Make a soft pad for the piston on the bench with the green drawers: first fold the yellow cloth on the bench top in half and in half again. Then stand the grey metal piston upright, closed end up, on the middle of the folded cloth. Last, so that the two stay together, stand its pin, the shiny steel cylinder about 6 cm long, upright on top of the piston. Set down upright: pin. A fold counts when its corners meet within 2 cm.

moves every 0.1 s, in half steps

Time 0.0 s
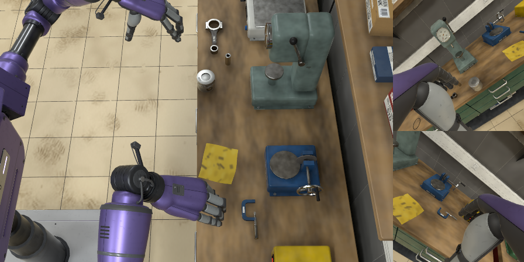C562 R481870376500600500600500499168t526481716i537682718m507683719r478684713l451681680e418824260 L444860552500600500400500501168t526519716i537317718m507317719r478316713l451319680e322860592

R497498500 L493500501e526512494
Li499500500m500503500
Li497500500m500534497r500518502l500504502
Li493500500m501575473r501573489l503539511
Li492500499m503591434r503601448l510593492
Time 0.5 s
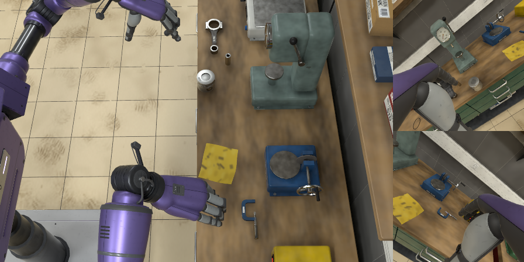C562 R481870376500600500600500499168t526481716i537682718m507683719r478684713l451681680e418824260 L444860552499600501400499501153t526519716i533317718m507362711r478350714l452333686e323861592

Li494500499m503562428r504581408l512603443
Lm503524452r504534428l508561421
L496502501m501506482l502513443
Lm500502489l500499480
R497498500 Lm500500492r500500496l501500496
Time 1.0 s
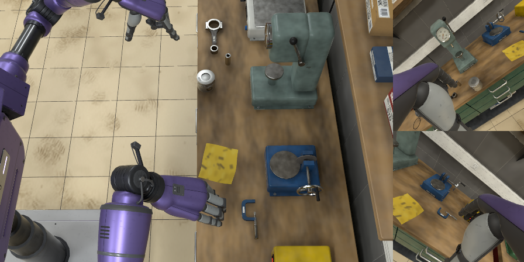C562 R481870376500600500600500499168t526481716i537682718m507683719r478684713l451681680e418824260 L444860551499600501400499501119t526519716i527324719m511424635r483431622l462433610e323861592

Lr500500496l501500497
Lr500500496
R496498498 L496504495499502498500t500495501i499505500r500499496l500498496
R498498494500498500500 L510510478499510498500t500489501i499511500
R497498490500494500500 L526516457500520500500t500484501
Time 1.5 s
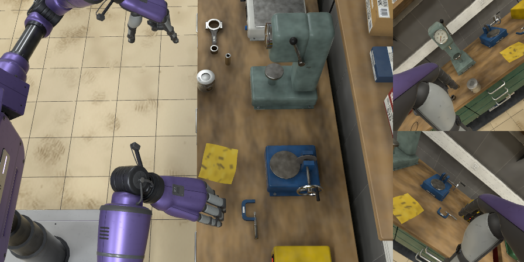C562 R481870375500600500600500500168t526481716i537682718m507683719r478684713l451681680e418824259 L446861550500600500400500504108t527512717i526332721m511423630r483430616l463432605e324862592

R499498483500492500500 L540522435500530500500t500487500i500504498
R498500479500492500500 L546524422500534497500t500488500i500508499
R496498477500490500500 L549526419499536496500t500487500i500511500
R497496474500488500500 L551526418497536497500t500487500i500512500
R497496471501486502500 L553526416496536495500t500488500i500512500
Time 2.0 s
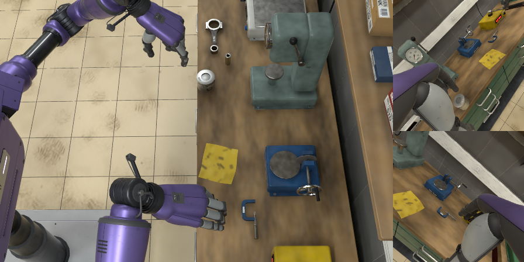C562 R481870369501600499599499510168t526481716i537682718m507683719r478684713l451681680e416826252 L460868528498600501407498538075t527488718i526349720m511423630r483430616l462432604e345869584

R498498470501486502500 L551526415498536494500t500489500i500512500
R498498470501486502500 L550526416499536496500t500490500i500512500
R495498470501488502500 L551526418497536497500t500490500i500512500
R497498469500488500500 L551526418496536495500t500490500i500512500
R498498470500488500500e487512469 L550528416496534495500t500491500i500512500
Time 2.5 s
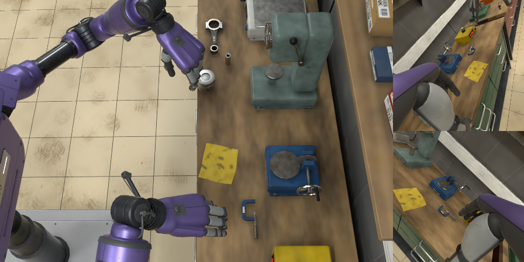C562 R481870361501600500597499524168t526481716i537682718m507683719r478684713l451681680e412829241 L475876506498600501426498567049t527471718i526369720m511424630r483430616l462432604e368877570

R497496471500488500500e488512473 L550526416499534496500t500491500i500505500
R495496470501486502500 L550526416499536496500t500491500i500506500
R497498469501486502500 L553526416498536494500t500501500i500503500
R499502467500488503500 L553528416498534494500t500493499i501513498m500500497r500499497l501500497
R497498471500488500500 L551526418499534496500t500496500i500502500m500500501r500499500l501500500
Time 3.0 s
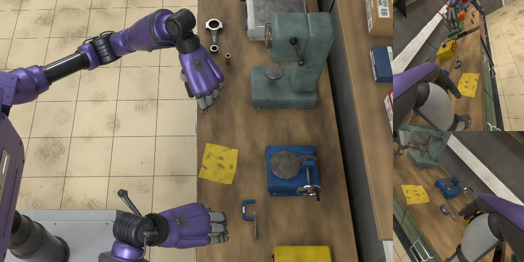C562 R481870353500600500593500536168t526481716i537682718m507683719r478684713l451681680e407831231 L490884484498600501453499588033t527461717i527381719m511424628r483429614l463432603e387879553

R495496470500488500500 L550526416499534496500t500488499i500508499m500500499r500500498l501500499
R495496470500488500500 L550526416499534496500t500499501i499496501m500500502r500500502l500500502
R498500470501488502500 L550526416499534496500l500500501
R498500470501486502500 L551528418499534496500r500500501
R498498470500486503500 L550526416500534494500
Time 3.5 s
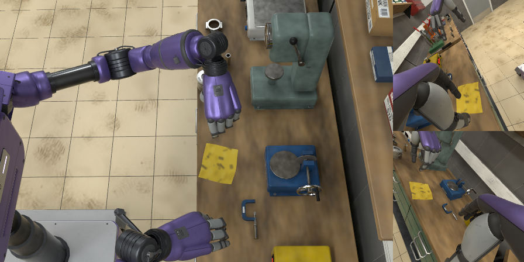C562 R481870345501600500588499547168t526481716i537682718m507683719r478684713l451681680e402835223 L503891465497600500483500598032t527458718i527377720m511424630r483429616l463432604e406875530

R498494473500490500500 L548524415499534493500
R496496477500492500500 L548524418499534493500
R495498481500492500500 L543524424500530494500
R497500487498494501500 L542522428502528493500
R498498488498496501500 L533516440502524493500
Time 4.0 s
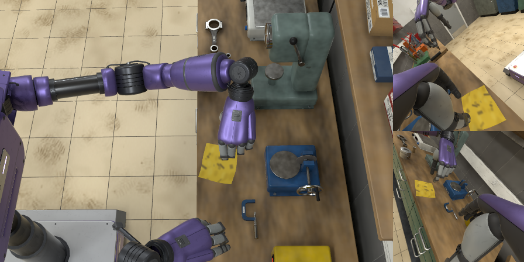C562 R481870339500600500583500556168t526481716i537682718m507683719r478684713l451681680e399837218 L517898442497600499517502598032t527459718i527377720m511424630r483429616l463432604e420862503

R498496491500496500500 L521512454502518493500
L509504474502508493500
L498500488502502493500
hold
hold
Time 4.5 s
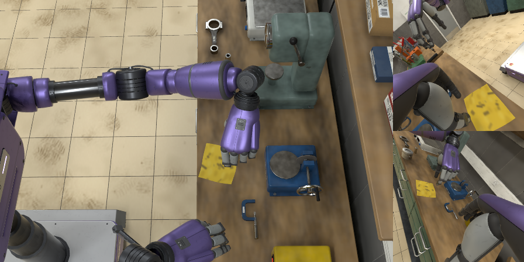C562 R481870338501600500582500557168t526481716i537682718m507683719r478684713l451681680e398837217 L520900438499600501524500597032t527459718i527377720m511424630r483429616l463432604e423856493

R497498500
hold
L494496500
R493496501 L493494498
hold
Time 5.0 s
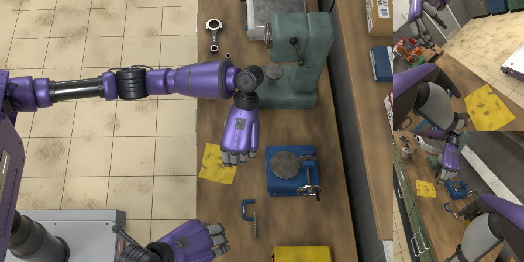C562 R481870338500600500582500557168t526481716i537682718m507683719r478684713l451681680e398837217 L520900438500600500523500597032t527459718i527377720m511424630r483429616l463432604e423857494

hold
hold
hold
hold
Le509462477
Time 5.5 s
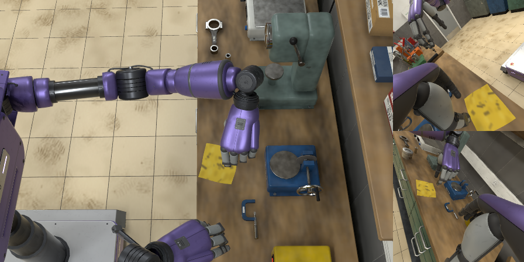C562 R481870338500600500582500557168t526481716i537682718m507683719r478684713l451681680e398837217 L520900438500600500523500597032t527459718i527377720m511424630r483429616l463432604e423857494

Re509502511 Le508454485
L497496503e507454481
Le506454479
R497496500 Le504456481
Le506460476
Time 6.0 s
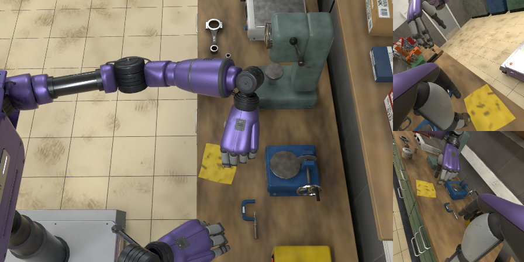C562 R480869338500600500582500557168t526481716i537682718m507683719r478684713l451681680e398836217 L520900437500600501524499597032t527459718i527377720m511424630r483429616l463432604e422850499

Le507466471
Le507468468
Le507464468
Le507466465
Le507470462
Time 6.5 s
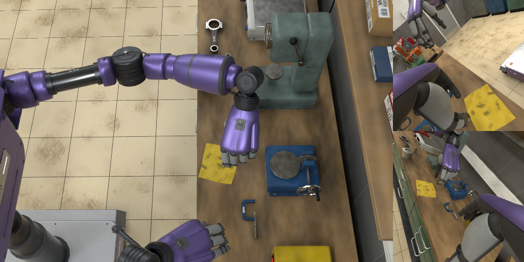C562 R481870338501600500582500557168t526481716i537682718m507683719r478684713l451681680e398836217 L520900437500600501524499597032t527459718i527377720m511424630r483429616l463432604e422842503

Le508474459
Le508476457
L496496501e510478453
Le510480453
Le510480450
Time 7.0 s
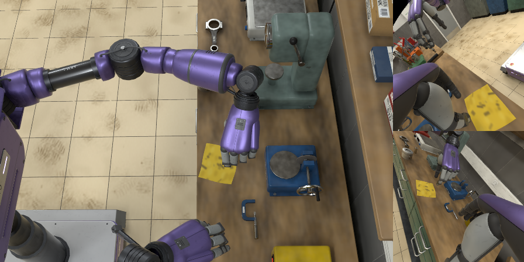C562 R480870338500600500582500557168t526481716i537682718m507683719r478684713l451681680e398836217 L520900438500600500524500597032t527459718i527377720m511424630r483429616l463432604e421834505

Le510486450
Le512486446
Le513492447
Le513490447
L494498502e513490444
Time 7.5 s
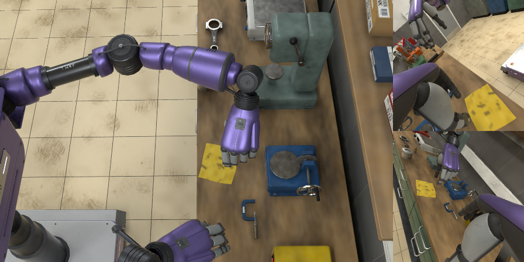C562 R481870338501600500582500557168t526481716i537682718m507683719r478684713l451681680e398836216 L520900437500600500523500597032t527459718i527377720m511424630r483429616l463432604e420827505

Re510510512 Le514484439
Le514492436
Le514502439
Le515504437
Le517508436
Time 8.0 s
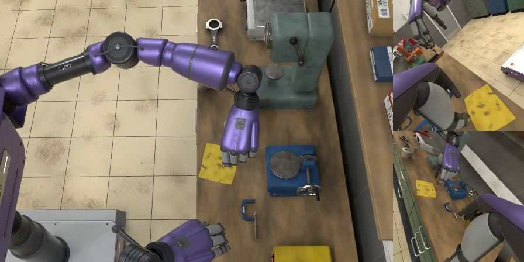C562 R481870338500600500582500557168t526481716i537682718m507683719r478684713l451681680e398836217 L520900438500600500523500597032t527459718i527377720m511424630r483429616l463432604e419817502

Le515510437
hold
Le518526443
hold
hold
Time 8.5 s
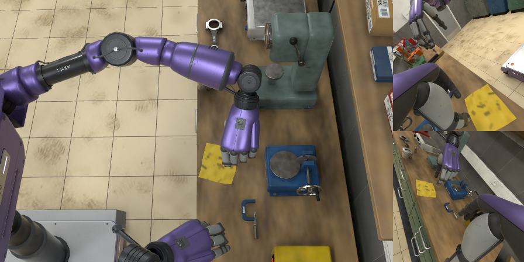C562 R481870338500600500582500557168t526481716i537682718m507683719r478684713l451681680e398836217 L520899437500600500524500597032t527459718i527377720m511424630r483429616l463432604e419812499

L494498502
hold
hold
L497516500
L499538498e525576455
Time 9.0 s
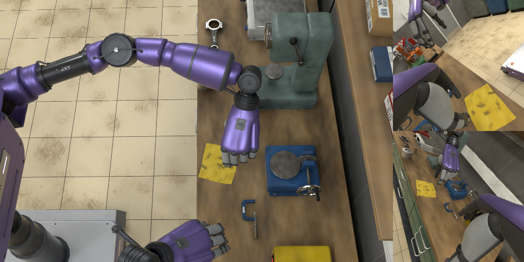C562 R480869338501600500582500557168t526481716i537682718m507683719r478684713l451681680e398836216 L520901437500600500524500597032t527459718i527377720m511424630r483429616l463432604e419813499

L502566496e529602457
Re509510514 L506582498e529618457
L502576499e525610452
L496558501e518590456
L494530500e514564457
